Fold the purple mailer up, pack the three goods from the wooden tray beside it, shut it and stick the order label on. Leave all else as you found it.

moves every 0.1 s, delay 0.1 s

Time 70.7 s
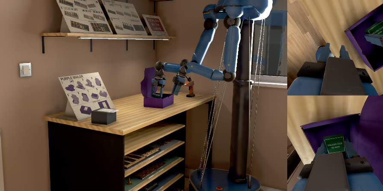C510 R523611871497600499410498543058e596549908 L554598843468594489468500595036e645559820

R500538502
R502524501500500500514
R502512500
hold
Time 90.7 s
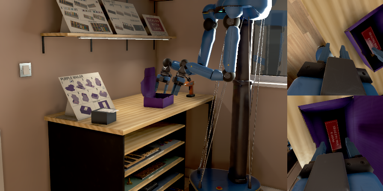C510 R530600881476597496412480543066e616557918 L554598843468594489468500595036e645559820

B501514483
B503528465
B505539450
B506546443
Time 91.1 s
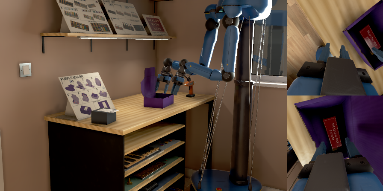C510 R532600884476597498417480552066e620557911 L551598844467594491477501597036e640559811

B506548441
B505544445
B504534456
B503520472
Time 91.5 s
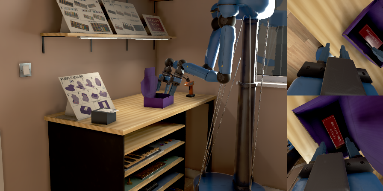C510 R534600883476597503426479564066e626557898 L547598840466594498493500600036e629559795

B501507489
hold
hold
hold
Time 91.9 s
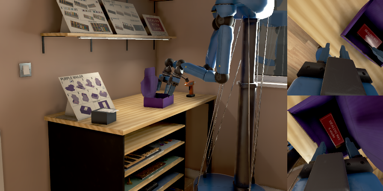C510 R534600886476597503427480566066e626557897 L546598842466594498495501600036e628559794

hold
hold
hold
hold
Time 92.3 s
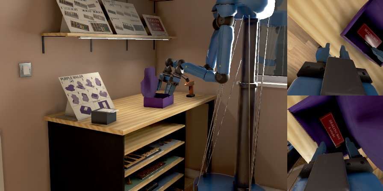C510 R534600885476597503427480566066e626557897 L546598841466594498495500600036e628559794

hold
hold
R506494518494500502474 L481493502504516503504
R511488534489500504500 L461486501508533506500
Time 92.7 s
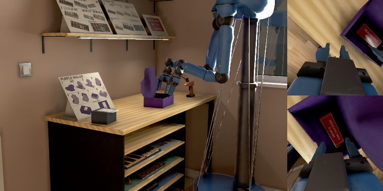C510 R535599888475597500428481566066e628557898 L543597842465593504505498600036e627559794

R514486541487499506500 L453482500509538507500
R515486541487499506500 L451481500510538508500
R514486541487499505500 L451481500510538508500
R513486541487499505500 L452481499509538508500
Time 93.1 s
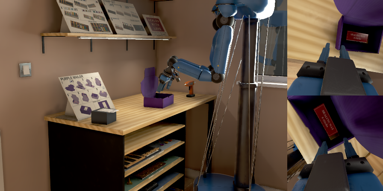C510 R542592906467592480428489568041e637559902 L522589842467586538560487579040e615558798

R511485540487499506500 L454482500509538508500
R507484540486498506500 L458482501509538508500
R498481538484497507500 L463483502509538508500
R490479535484497507500 L468485504509537508500
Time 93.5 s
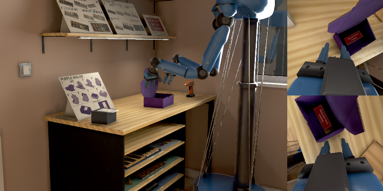C510 R545585924458581459427496568040e635558907 L503581843488576564594488531040e588550798

R480481526486497506500 L475488508508533507500
R472483517488497505500 L482491510507530506500
R474486510491498504500 L488494508506525505500
R486492505495499502500 L495497504503513503500
